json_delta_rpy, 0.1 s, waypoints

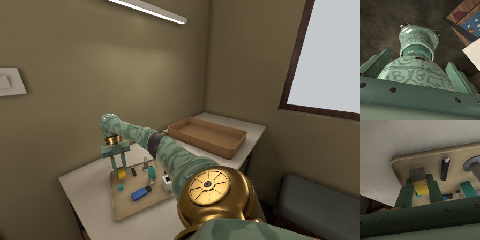R 501 -556 38, -26 28 -92, -74 -67 0, 27. L 325 35 235, -12 -1 -99, 0 -100 1, 110. Base. Head -81 21. Camera 157 -92 470, 15 -92 -36, -99 -16 0

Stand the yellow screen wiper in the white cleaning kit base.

{"right": {"position": {"x": -3.0, "y": 0.1, "z": 38.4}, "rotation": {"roll": 0.0, "pitch": 0.1, "yaw": -0.3}, "grip": 0.15}, "left": {"position": {"x": -0.8, "y": 0.5, "z": 0.2}, "rotation": {"roll": -0.1, "pitch": -0.3, "yaw": 0.1}}}
